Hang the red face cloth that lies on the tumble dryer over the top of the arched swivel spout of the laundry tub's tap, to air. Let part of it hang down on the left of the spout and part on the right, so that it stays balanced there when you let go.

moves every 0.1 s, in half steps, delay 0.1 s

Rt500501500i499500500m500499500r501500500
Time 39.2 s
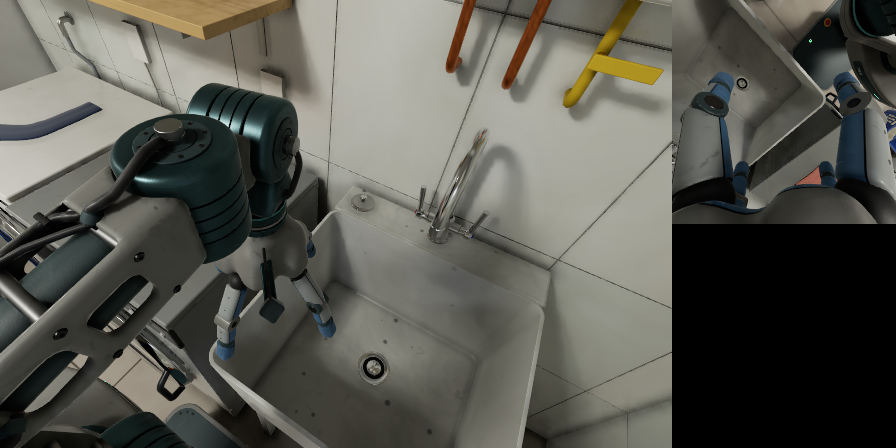C548 R483607307500600500414500551160t500407658i593500658m500593658r407500658e450551244

R491504511500496500500t500512500i488500500m500488500r512500500
R478510526500490500500e491504516
R464516546500484500500t500511499i489500499m500489499r511500499e498504524
R451520564501480498500t500510499i490500499m500490499r510500499
R444524572501476498500t500511500i489500500m500489500r511500500
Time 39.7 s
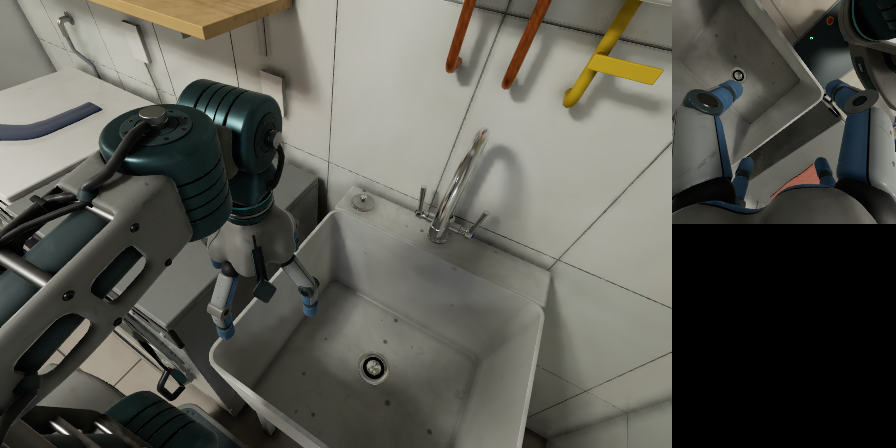C548 R477610314500600500410500543141t500420657i581500658m500581658r419500658e449551247

R439526578501474498500t500513500i488500500m500488500r512500500
R438528579501474498500t500513500i488500500m500488500r512500500
R439528578501474498500t500512500i488500500m500488500r512500500
R438528579503474499500t500512500i488500500m500488500r512500500
R438526579503474499500t500512500i488500500m500488500r512500500
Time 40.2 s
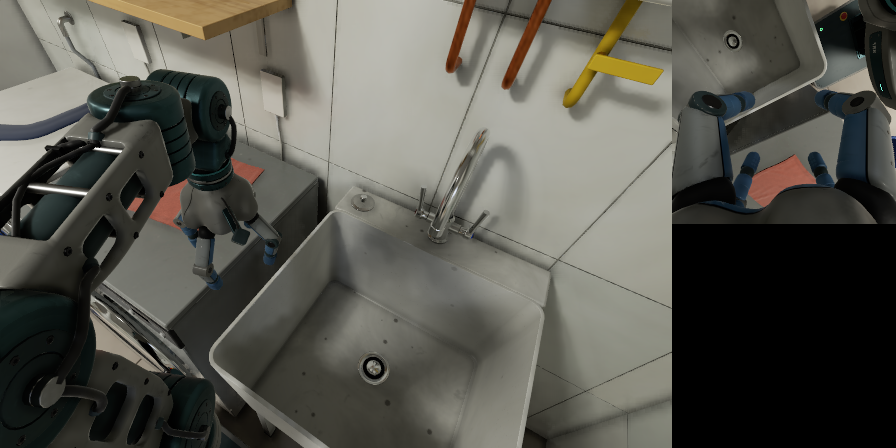C548 R459618337501600501402501518102t500441657i562500658m500562658r438500658e452550265

R440526579503474499500t500512500i488500500m500488500r512500500
R440528579503474499500t500512500i488500500m500488500r512500500
R438528579503474499500t500512500i488500500m500488500r512500500
R438526579503474499500t500510500i488500500m500488500r512500500
R440528579503474499500t500505500i489500500m500489500r511500500
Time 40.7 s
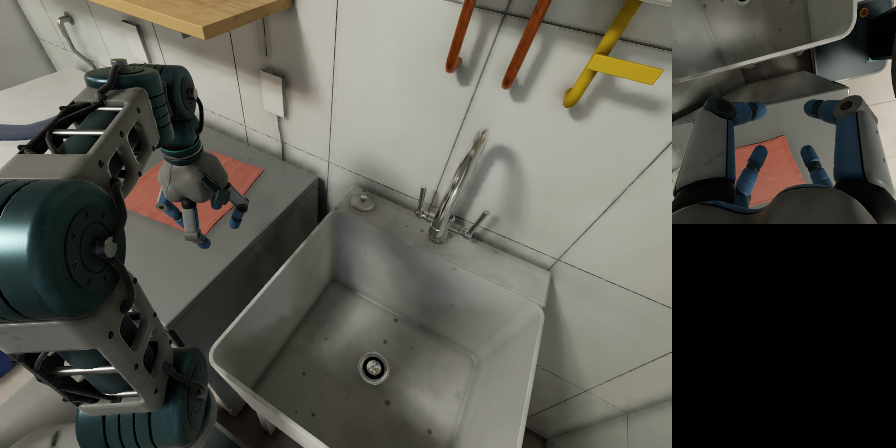C548 R442625358502600502400502493066t500459657i545500658m500545658r455500658e448551286

R441530577503474499500t500503500i494500500m500494500r506500500
R445530570503478499500t500502499i497500499m500497499r503500499
R456530560502482501500t500508498i491500497m500491497r509500497
R464534551500486500500t500501500i499500500m500499500r501500500
R468538544500488500500
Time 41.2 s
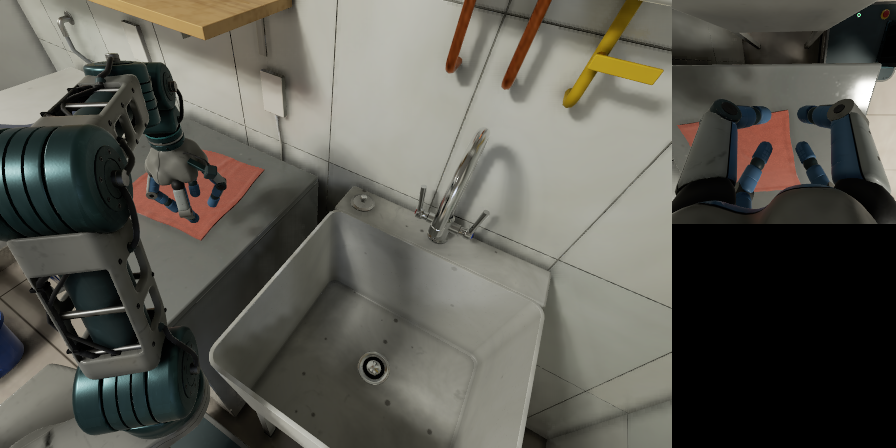C548 R429634376502600502403503474049t500466656i534500656m500534656r466500656e440555305

R470544540502490501500t500496501
R473548535501492503500
R476552533499494502500
R478558529499496502500
R484556523499498502500
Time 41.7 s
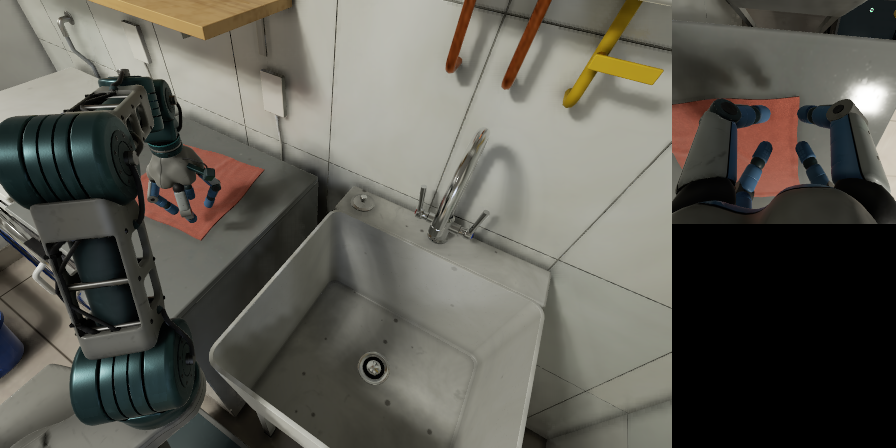C548 R421648386501600501406501467056t500462657i537500657m500537657r463500657e435560318

R489546515499498502500
R492532509
hold
R500502500
hold
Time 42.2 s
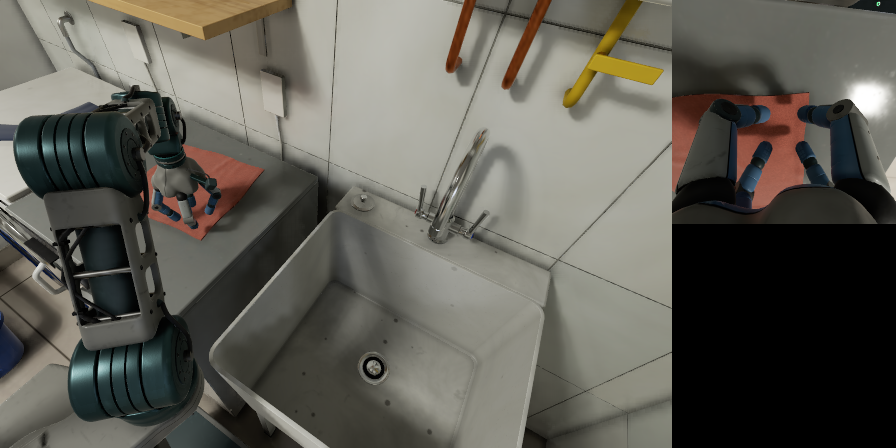C548 R419655388500600500406500466056t500462657i537500657m500537657r463500657e434563322

hold
R501506503
R501518505
R502528508
R501528505
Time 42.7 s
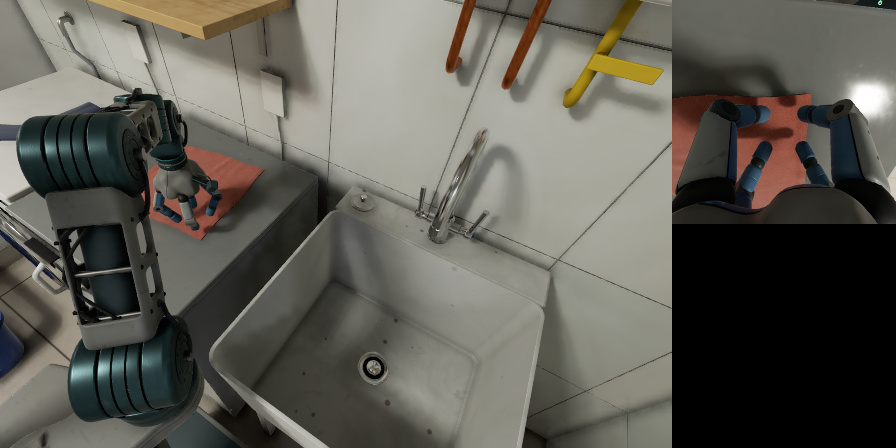C548 R420659389500600500406500466056t500462657i537500657m500537657r463500657e434564324

R501522503
R500516500
R500510500
R500506500
hold
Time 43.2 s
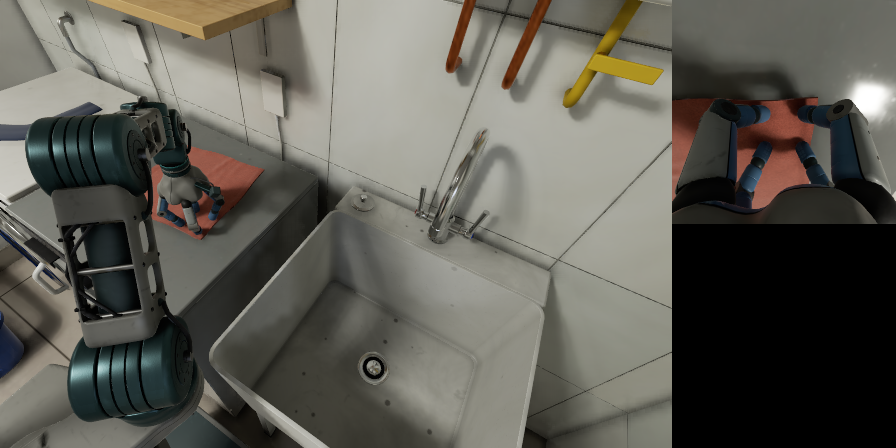C548 R420662389500600500406500466056t500462657i537500657m500537657r463500657e433566326

hold
Rt500504500i495500500m500495500r505500500
hold
Rt500504500r505500500
Rt500504500i495500500m500495500r505500500
Rt500504500i496500500m500496500r505500500
Rt500504500i496500500m500496500r505500500
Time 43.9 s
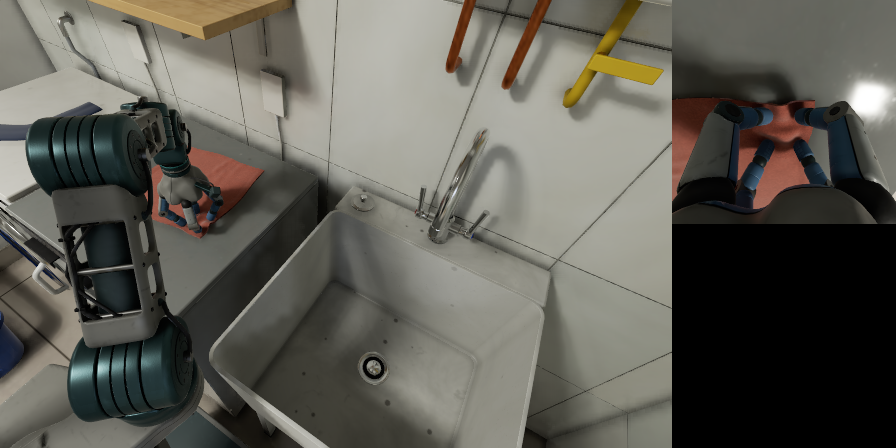C548 R420662389500600500406500466044t500468657i531500657m500531657r469500658e433566326

Rt500504500i496500500m500496500r505500500
Rt500504500i496500500m500496500r505500500
Rt500504500i496500500m500496500r505500500
Rt500504501i496500501m500496501r505500500
Rt500504501i496500501m500496501r505500500
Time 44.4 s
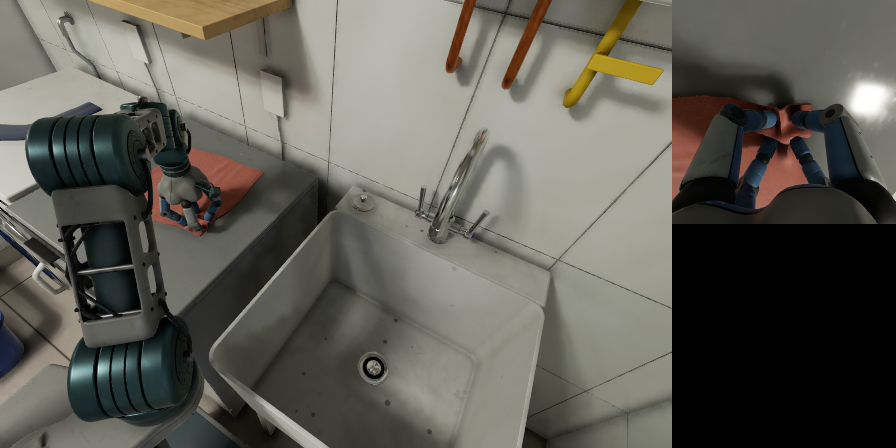C548 R420662389500600501406500466032t500474657i525500657m500526657r475500658e433566326

Rt500505500i496500500m500496500r505500500
Rt500506500i495500500m500495500r505500500
Rt500506500i495500500m500495500r506500500
Rt500505500i495500500m500495500r506500500
Rt500506500i495500500m500495500r506500500
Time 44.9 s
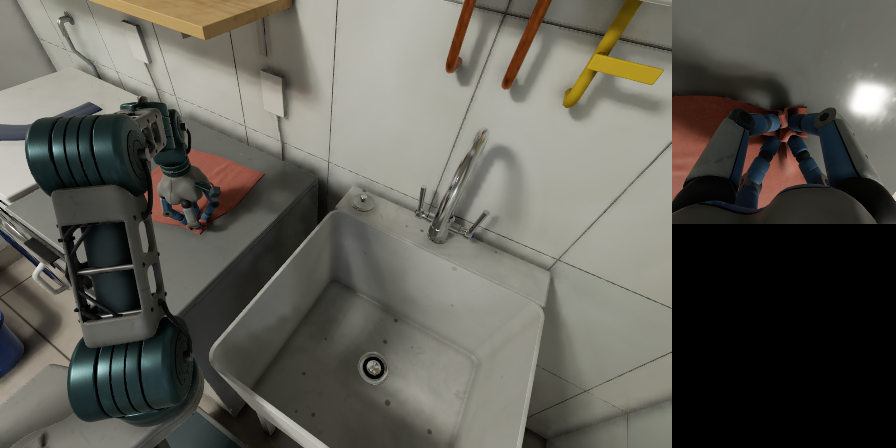C548 R420662389500600501406500466018t500482658i519500657m500519657r481500658e433565326

Rt500506499i495500500m500495500r507500499
Rt500506500i495500500m500495500r507500499
Rt500501500i494500500m500494500r502500499
Rt500501499i493500499m500494499
R501506498t500503499i497500499m500497499r505500498
Rt500514494i483500491m500484491r519500491
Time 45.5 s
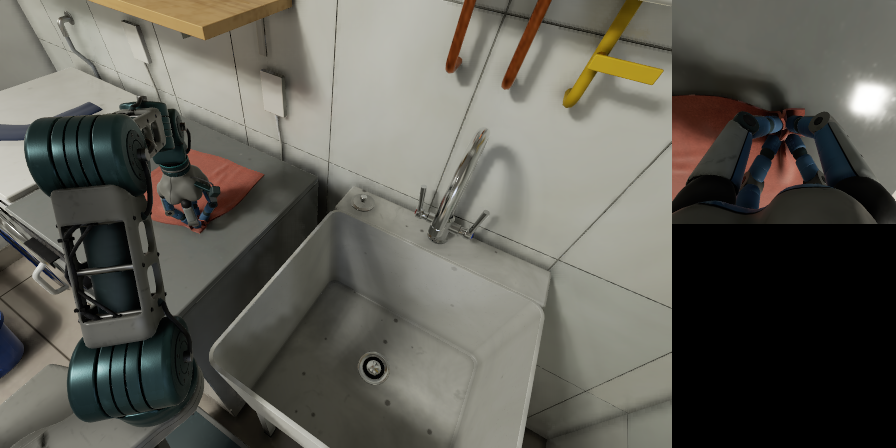C548 R420662389500600501406500466013t500484659i516500659m500516659r482500659e433565325

Rt500523487i470500480m500471480r533500480
Rt500528481i461500470m500462471r541500470
R500504500i462500471
R500504500i463500472
Rt500527483m500464473
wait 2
R501482498502502497500
R505456496506504494500
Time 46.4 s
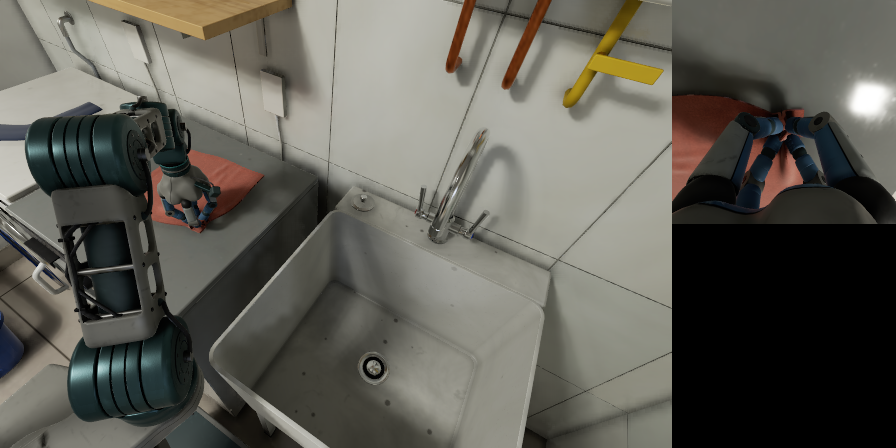C548 R420660389501600501406501467008t500486658i514500658m500514657r485500658e433565325

R506430494509504492500
R508416493510506490500
R509414492512506488500
R515416490515506486500
R521416487516506484500
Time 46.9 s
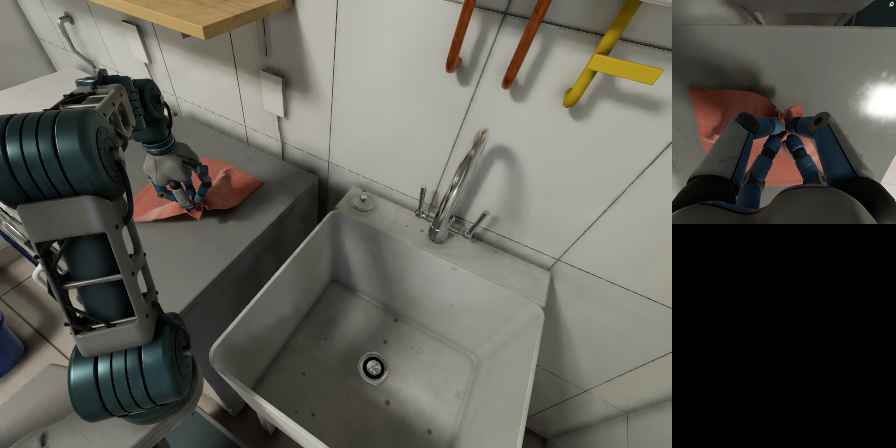C548 R423639388511599512405514472008t500486658i514500658m500514657r485500658e433557312

R528416484516508484500
R537416480518510481500
R545412478522512478500
R550412474524512475500
R555412474524512475500
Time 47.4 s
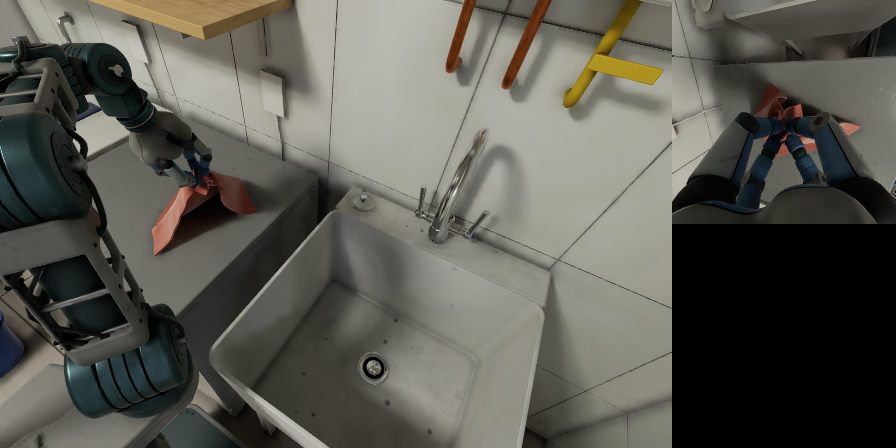C548 R434616383528591529407534486008t500486658i514500658m500514657r485500658e433552299

R555412474524512475500
R556414475525512473500
R559416474525514473500
R564418477524514475500
R569422480524514475500e502500473
